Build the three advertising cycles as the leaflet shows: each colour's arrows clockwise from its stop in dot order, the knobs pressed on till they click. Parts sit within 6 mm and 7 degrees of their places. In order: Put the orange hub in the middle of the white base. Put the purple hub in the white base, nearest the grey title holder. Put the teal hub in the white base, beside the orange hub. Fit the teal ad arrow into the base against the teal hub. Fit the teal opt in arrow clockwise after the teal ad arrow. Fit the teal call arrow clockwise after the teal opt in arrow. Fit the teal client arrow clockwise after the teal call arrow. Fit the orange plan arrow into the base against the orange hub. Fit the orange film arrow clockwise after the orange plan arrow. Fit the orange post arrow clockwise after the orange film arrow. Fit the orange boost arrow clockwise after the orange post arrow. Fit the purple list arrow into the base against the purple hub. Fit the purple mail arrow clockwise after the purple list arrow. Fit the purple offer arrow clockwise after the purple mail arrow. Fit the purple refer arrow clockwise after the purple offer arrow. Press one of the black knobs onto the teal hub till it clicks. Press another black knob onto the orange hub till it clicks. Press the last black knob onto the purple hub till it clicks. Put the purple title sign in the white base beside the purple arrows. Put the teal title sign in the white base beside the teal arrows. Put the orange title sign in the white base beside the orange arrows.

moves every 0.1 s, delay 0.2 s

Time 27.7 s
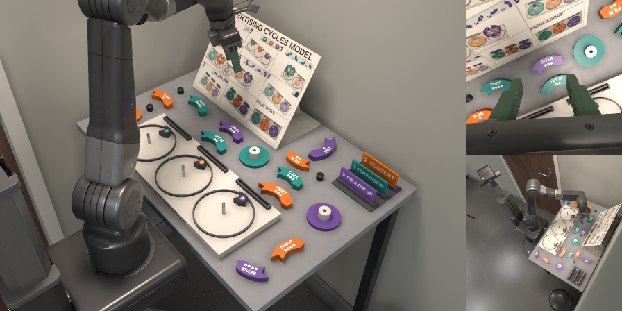C543 R499698558520598507532500405052e445608478

R441507513499510505500
R442526513499510505500
R442545513499510505500
R441555513500509505500
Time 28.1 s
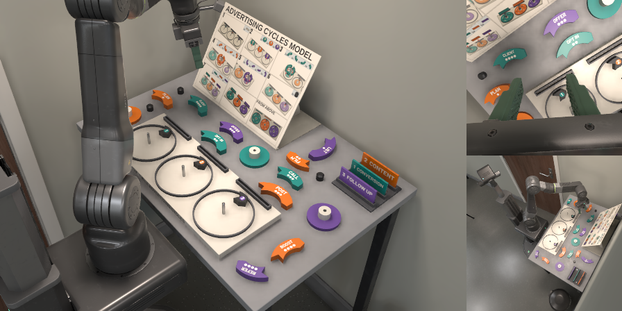C543 R474700563514599503518500402052e438609480

R441555513500509505500
R442552513500510505500
R442548513501510505500
R443539513501510504500
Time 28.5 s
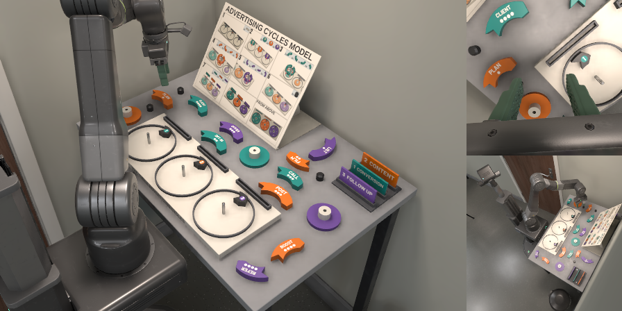C543 R449720569508600500504500400052e431613492

R446529511501509504500
R459520509501507504500
R474513506501504503500
R488506503501502502500
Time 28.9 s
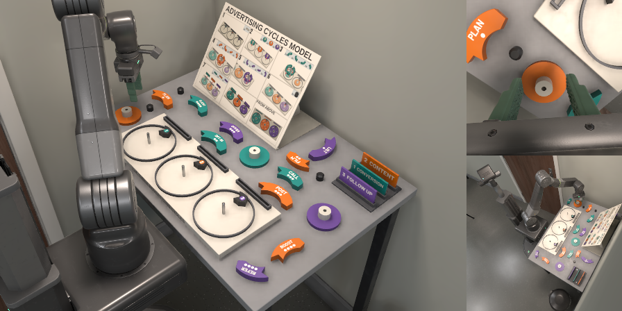C543 R424738575503600499489500401052e421621503

hold
hold
hold
hold
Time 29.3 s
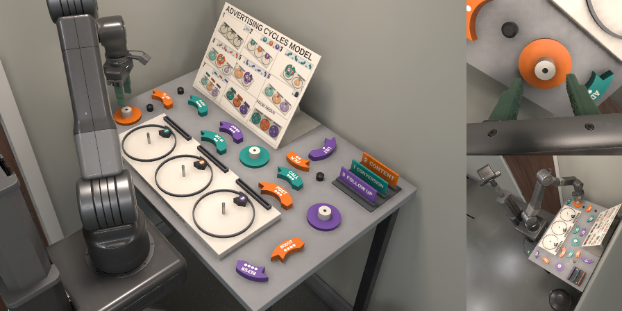C543 R417741577500600500485500401052e418623505

hold
hold
R501499499
hold
R501499499
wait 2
R500506499
R499513499
R499519499
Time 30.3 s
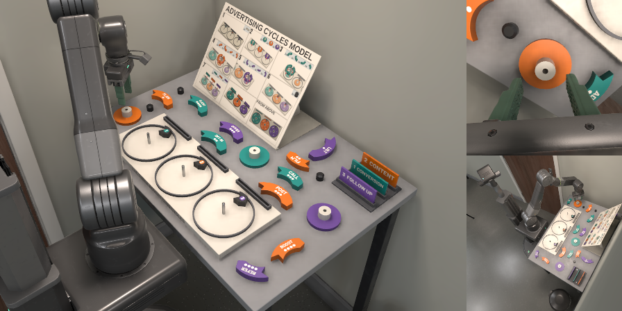C543 R418741577500600500485500401052e418623505

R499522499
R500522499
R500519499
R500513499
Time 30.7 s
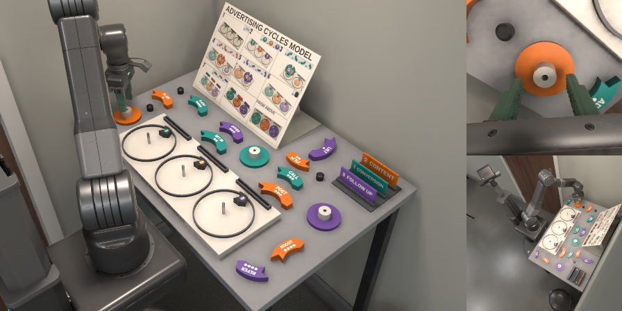C543 R417749577500600500485500401052e417626509

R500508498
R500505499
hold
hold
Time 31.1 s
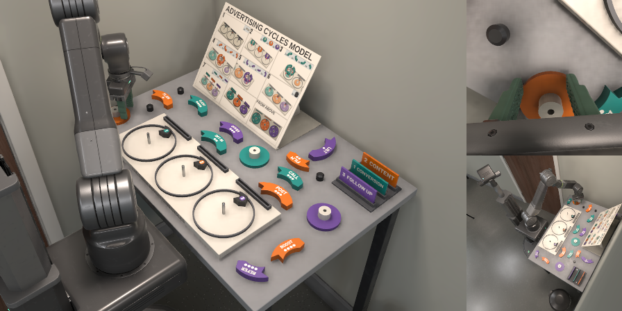C543 R417755577500600500485500401052e416629512

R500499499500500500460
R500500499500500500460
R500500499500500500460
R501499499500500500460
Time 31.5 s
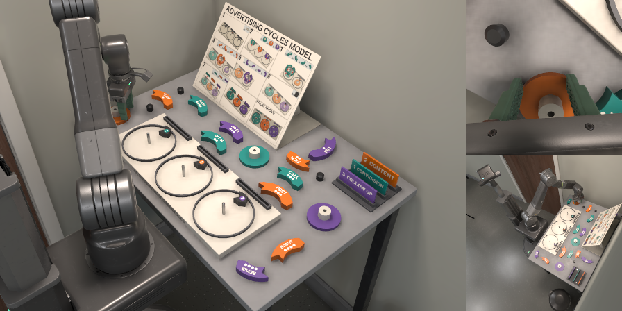C543 R417756577500600500485500401052e416630513

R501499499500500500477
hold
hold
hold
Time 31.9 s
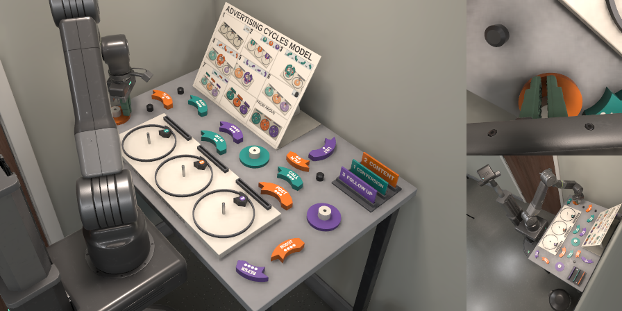C543 R417756577500600500485500401000e416630513

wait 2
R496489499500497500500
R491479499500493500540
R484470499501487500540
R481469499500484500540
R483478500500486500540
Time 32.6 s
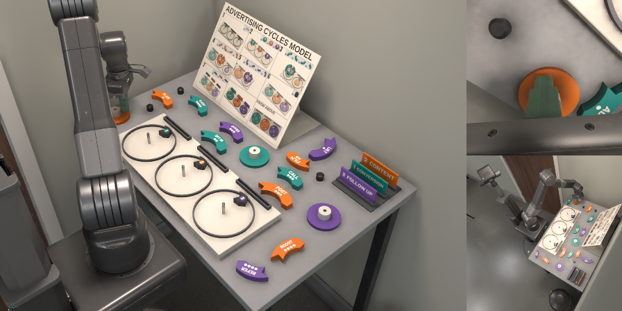C543 R415752577500600500490500401000e416628511

R488492500500490500527
R495499500500495500500
hold
hold
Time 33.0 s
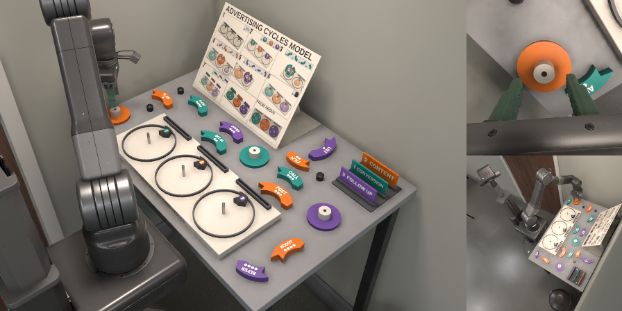C543 R408743577500600500509500400052e414624506

R500507499
R500515499
R500521499
R501522499
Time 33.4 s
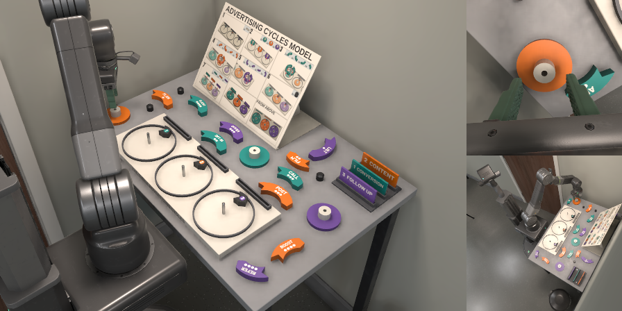C543 R408745577500600500511500401052e413625507

R501519499
R500514499
R500509499
R500504499
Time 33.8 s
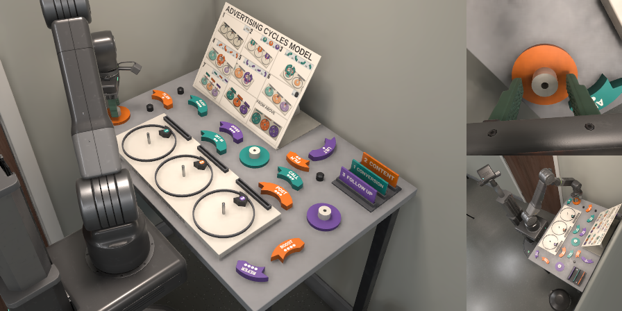C543 R408754577500600500511500401052e412629511

hold
hold
R500500499500500500460
R500500499500500500460
R501500499500500500460
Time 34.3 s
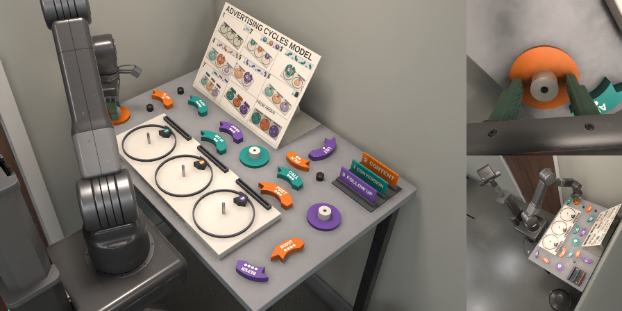C543 R408756577500600500511500401052e411630512

R501499499
R500499499500500500469
hold
hold
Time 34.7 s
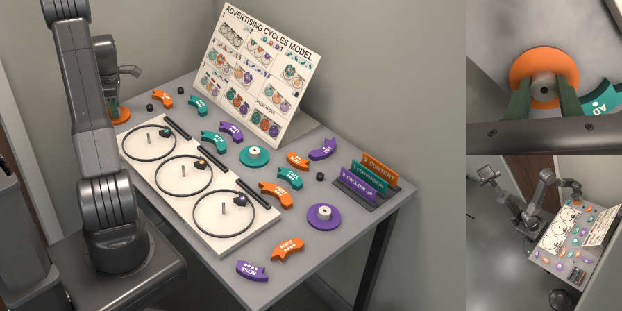C543 R408756577500600500511500401030e411630512

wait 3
R501490499
R502478498
R506465492
R513459484
R524466471
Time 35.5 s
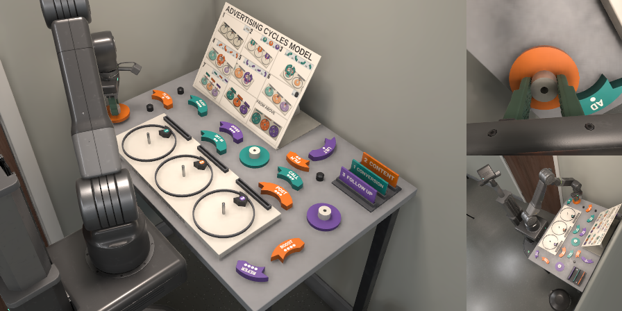C543 R408752577500600500511500401030e412628510

R533479459
R538490453
R539496452
R539499451
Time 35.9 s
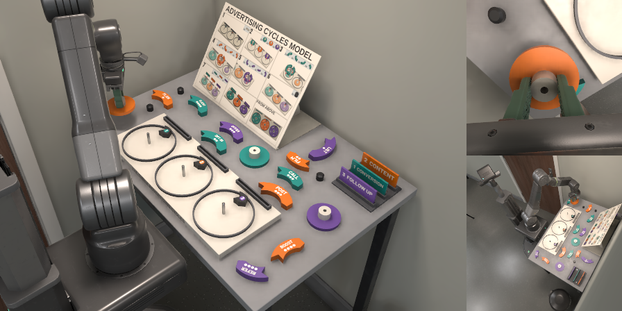C543 R417738565500600500511500401030e419617497

R539500451
R540500451
R540500452
R539499452
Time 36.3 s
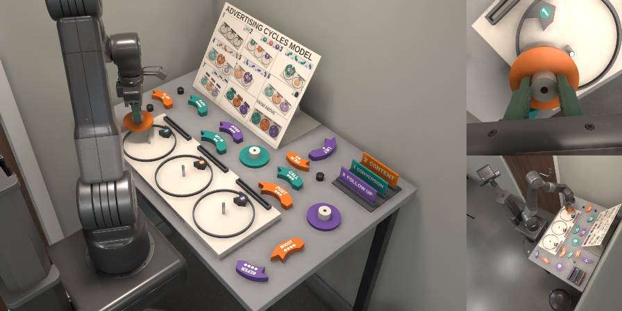C543 R434738545500600500511500401030e427610483

R539499451
R539500452
R538500454
R533500460
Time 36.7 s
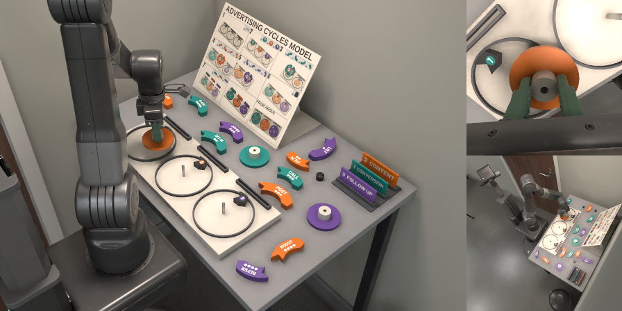C543 R451738525500600500511500401030e434605471

R527499467
R518499478
R511500487
R506500495
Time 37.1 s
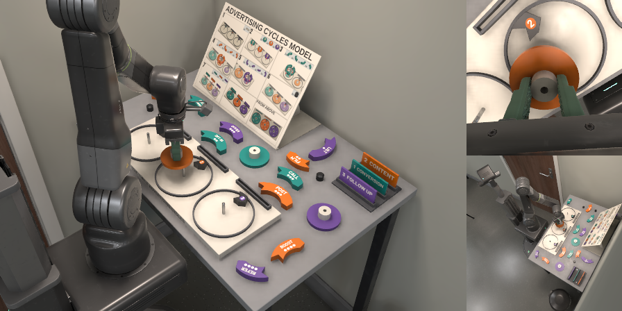C543 R465738507500600500511500401030e438603461

hold
hold
hold
hold
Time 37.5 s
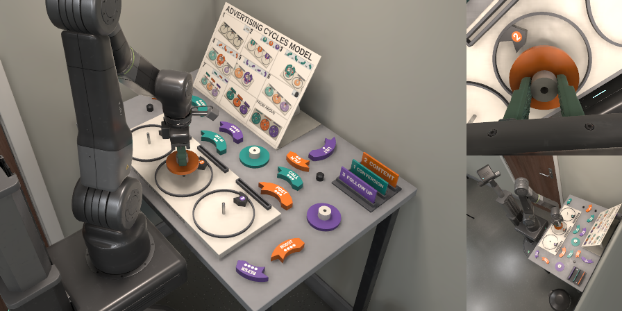C543 R468738504500600500511500401030e438603460

hold
R500500500
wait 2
R500501501
R500504502
R500508502
R500512500
R500515499
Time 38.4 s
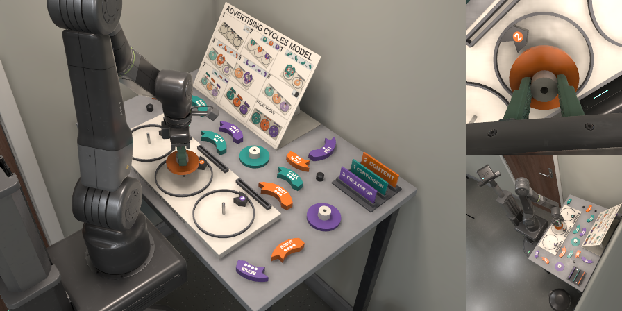C543 R468739505500600500511500401030e439604461

R500517499
R500518500
R500517500
R500512499
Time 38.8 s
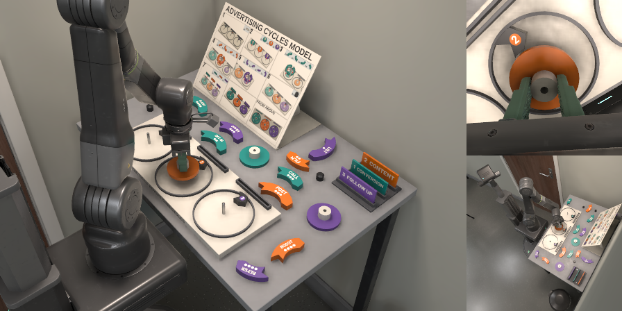C543 R468745505500600500511500401030e441605469

R500507499
hold
hold
R500500499500500500518
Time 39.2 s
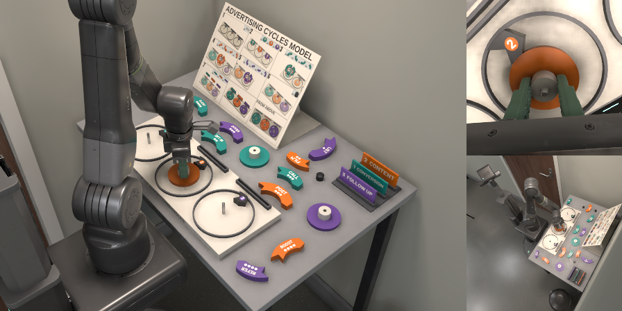C543 R468750505500600500511500401030e443607476

hold
hold
hold
R500500500
hold
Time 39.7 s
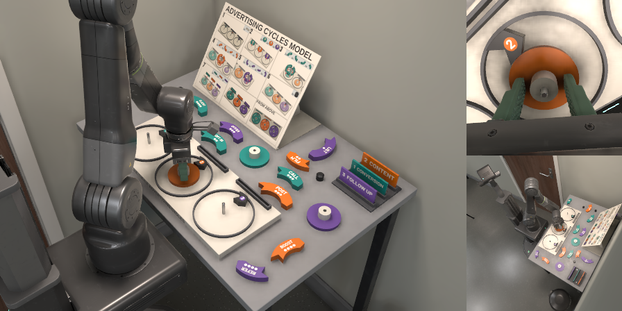C543 R468751505500600500511500401048e443607476

R500498500
R500490499
R500482499500500500504
R500482499
R502487499
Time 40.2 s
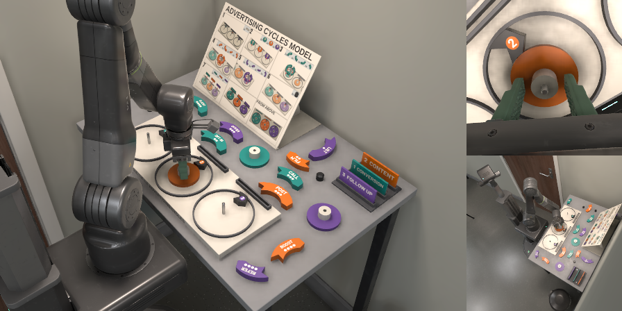C543 R468748505500600500511500401048e442607474

R509493497500502500500
R518497494500505500500
R534499488500508500500
R547500483500511500500
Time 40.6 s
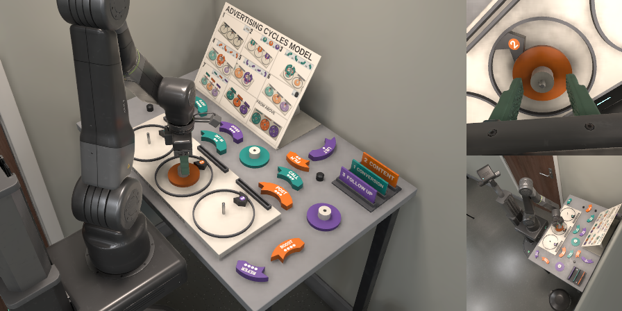C543 R470743504500600500509500400052e441605467

R555501480500513500500
R557500479500514499500
R558500479500514499500
R557500479499514499500
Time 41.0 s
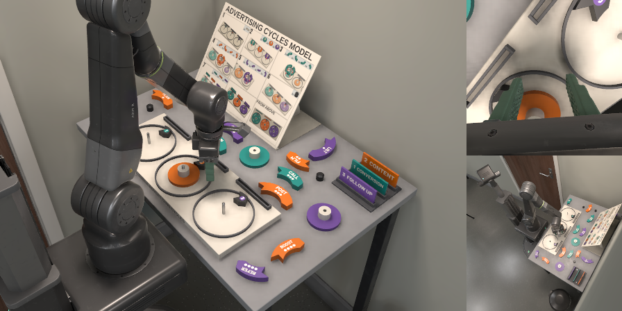C543 R490743497499600500492500400052e449606468

R557500479499514499500
R558500479500514499500
R558500479500514499500
R557500479499514500500
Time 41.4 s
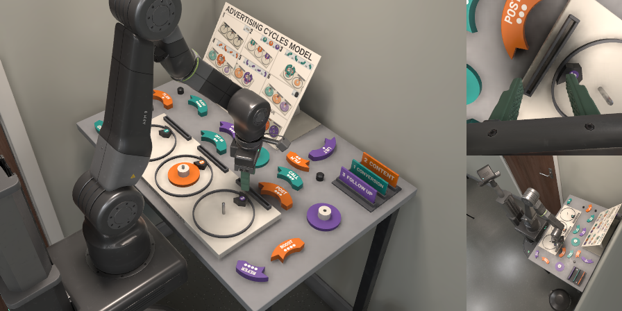C543 R514743488500600500472500404052e462609468

R557499480499514499500
R557499480500514499500
R555499480500514499500
R552500481500513499500
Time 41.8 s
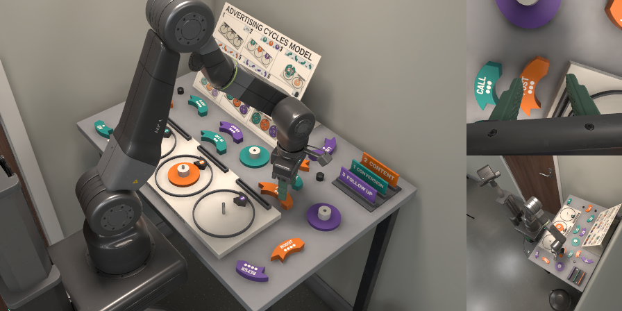C543 R539743480500600500453500412052e477614467

R539500485499510499500
R525500490499506500500
R511499496500503500500
hold
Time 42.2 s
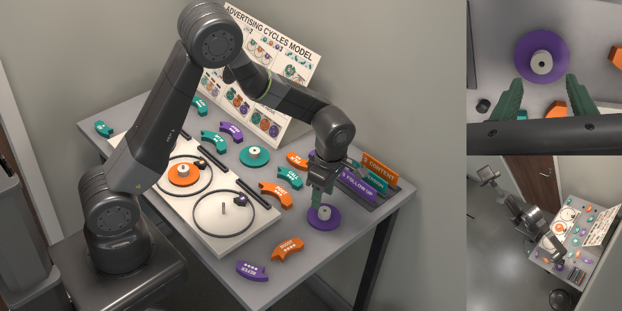C543 R559743472500600500438500421052e491621465

R499499500500500499500
hold
R499500500
R498507500
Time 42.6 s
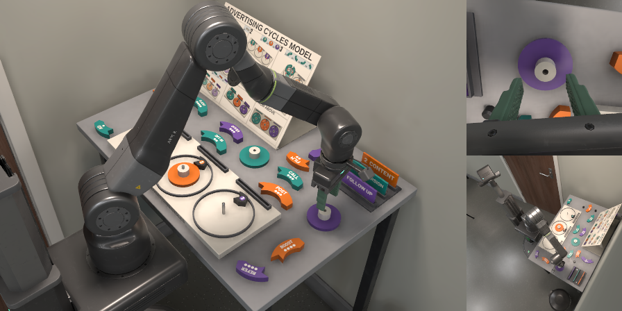C543 R561743472500600500437500422052e493622464

R498514499
R499520499
R499521499
R499519500
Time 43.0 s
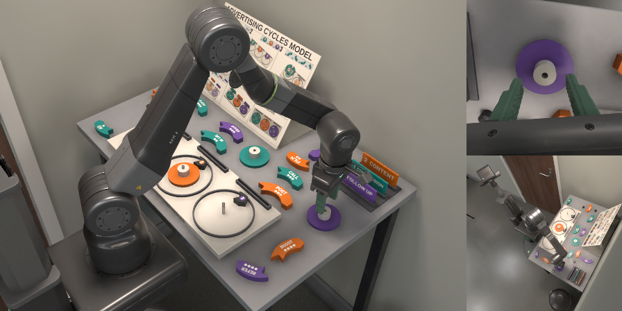C543 R560748472500600500437500422052e494623465

R499514500
R499509500
R499504500
hold
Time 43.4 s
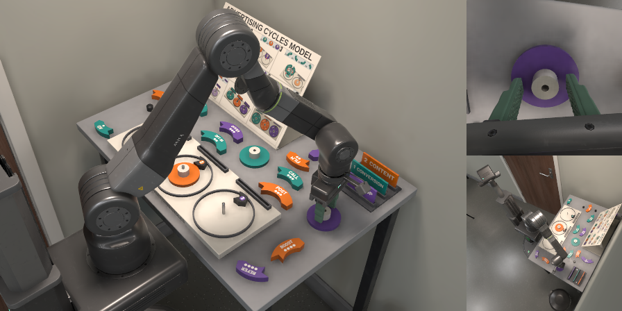C543 R561755472500600500437500422052e499627466

hold
R498499500500500500460
R499499500500500500460
R499499500500500500460
hold
R499500500500500500460
R499500500500500500490
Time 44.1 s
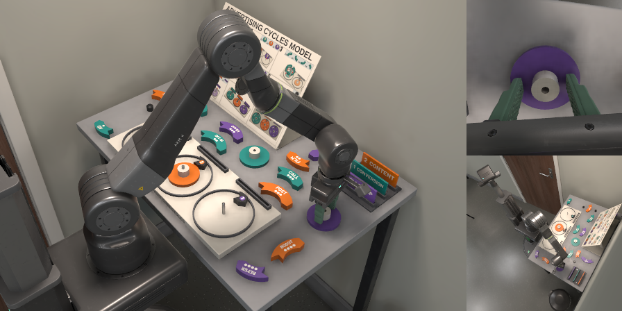C543 R561756472500600500437500422046e499628467

R499500500500500500490
R499500500500500499490
hold
hold
R499500500500500500500
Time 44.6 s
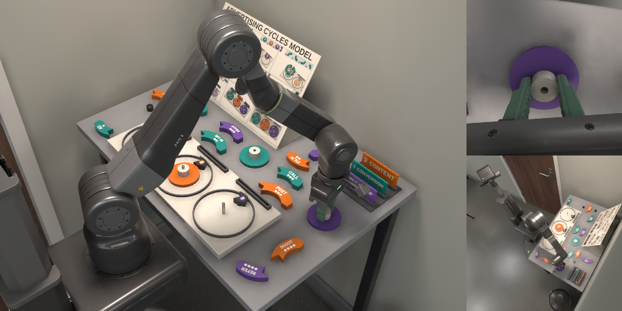C543 R560756472500600500437500422030e499628467

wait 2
R499490500
R497479499
R490465499
R479459500
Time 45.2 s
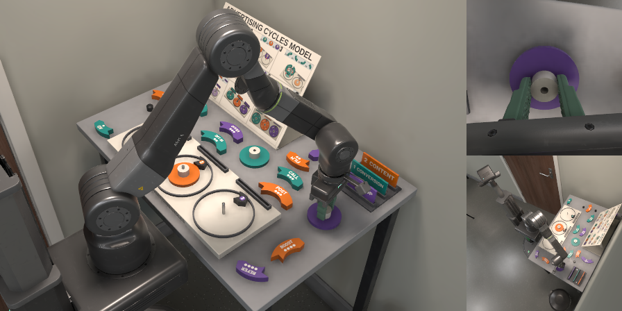C543 R561753472500600500437500422030e499627467

R464465500
R450479500
R443491500
R440497499
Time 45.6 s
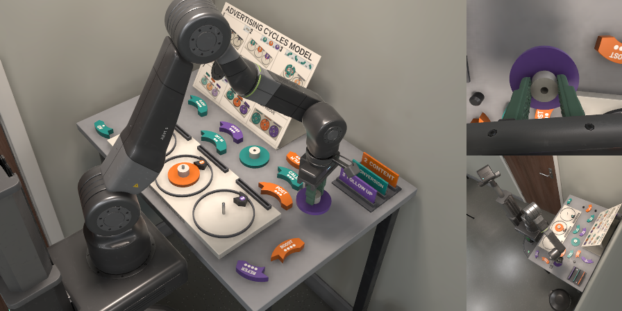C543 R549739471500600500437500422030e485617463

R440499499
R440499499
R441499499
R443500499
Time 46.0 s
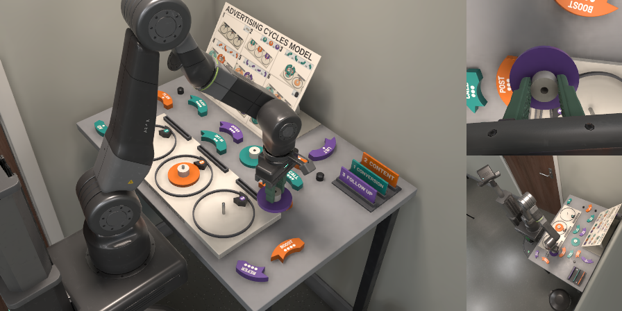C543 R524738471501600500437500422030e468609460

R451500499
R460500500
R473500500
R483501500
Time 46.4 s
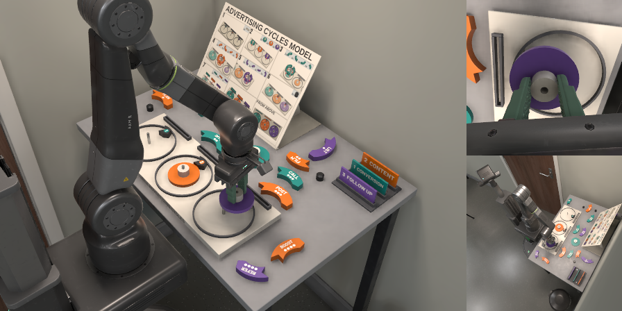C543 R502738471501600500437500422030e452604455

R493501500
R498500500
hold
R500500500
